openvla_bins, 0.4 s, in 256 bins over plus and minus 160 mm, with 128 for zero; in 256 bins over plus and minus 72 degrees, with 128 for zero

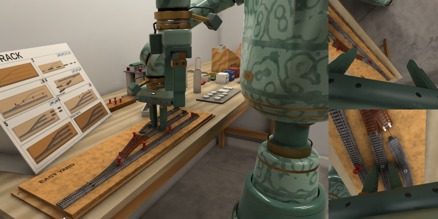R -17 48 825, 3 95 31, -84 -14 52, 21. L 19 -35 540, 2 95 31, 12 30 -94, 110. Base. Camera 318, -3 -95 -31

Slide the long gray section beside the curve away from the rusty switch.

136 124 139 128 128 128 1 128 128 128 128 128 128 255 128 128 128
